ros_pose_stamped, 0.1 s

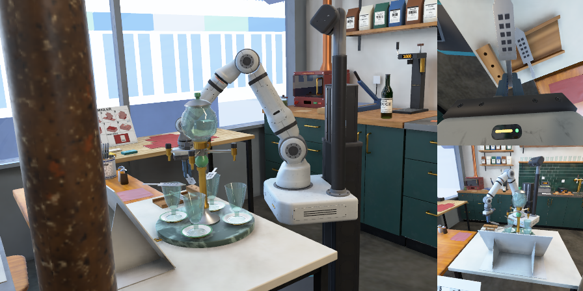R 502 -101 100, 1 -1 -100, 99 15 1, 9. Base. Camera 496 1560 557, -8 -98 -20, -99 9 -5
pose: {position: {x: 0.5019, y: -0.1011, z: 0.0995}, orientation: {x: 0.652, y: 0.758, z: -0.001, w: 0.005}}
gripper: {position: 0.0089}
base: {forward: 0.0000, left: 0.0000, turn_left: 0.000}

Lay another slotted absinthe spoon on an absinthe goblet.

pose: {position: {x: 0.4705, y: -0.0639, z: 0.1393}, orientation: {x: 0.745, y: 0.667, z: 0.002, w: 0.003}}
gripper: {position: 0.0000}
base: {forward: 0.0001, left: 0.0001, turn_left: 0.000}
